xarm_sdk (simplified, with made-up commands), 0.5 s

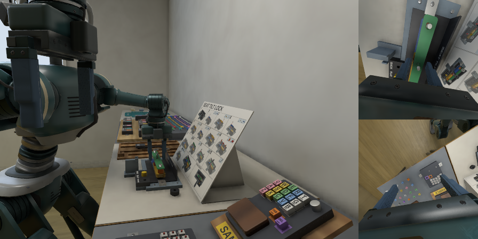R 334 -448 297, 0 0 -100, 0 100 0, 110. L 360 77 67, 2 -2 -100, 95 31 1, 40. Base. Camera 518 -736 332, -9 99 -15, 100 9 1
right.set_servo_cartesian([334.2, -447.6, 297.4, 180.0, 0.0, -180.0])
right.set_gripper_position(850)
left.set_servo_cartesian([360.4, 76.8, 66.6, 179.5, 1.5, 108.1])
left.set_gripper_position(307)
base.move(0.0, 0.0, 0.0)

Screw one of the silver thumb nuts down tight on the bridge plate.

left.set_servo_cartesian([360.3, 95.5, 110.3, 179.5, 1.6, 108.1])
